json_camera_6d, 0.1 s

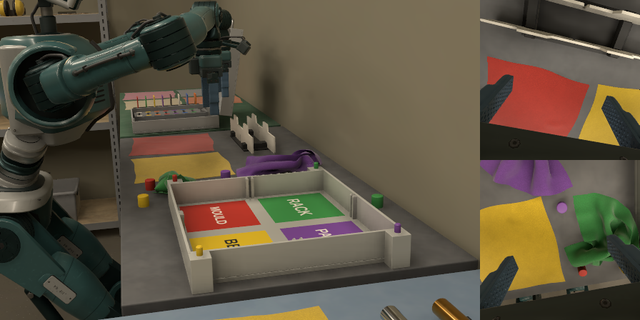R -70 -128 1360, 4 97 25, 20 24 -95, 110. L -55 -211 1749, 4 97 25, 20 24 -95, 110. Base. Camera 401, -4 -97 -25
{"right": {"position": [-0.070, -0.128, 1.360], "rotation": [0.980, -0.083, 0.181, 0.196, 0.241, -0.950], "gripper": 0.110}, "left": {"position": [-0.055, -0.211, 1.749], "rotation": [0.980, -0.083, 0.181, 0.196, 0.240, -0.951], "gripper": 0.110}, "base": [0.000, 0.000, 0.000]}

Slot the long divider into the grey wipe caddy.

{"right": {"position": [-0.070, -0.128, 1.360], "rotation": [0.980, -0.083, 0.181, 0.196, 0.241, -0.950], "gripper": 0.110}, "left": {"position": [-0.053, -0.211, 1.749], "rotation": [0.986, -0.075, 0.148, 0.162, 0.243, -0.956], "gripper": 0.107}, "base": [0.000, 0.000, 0.000]}
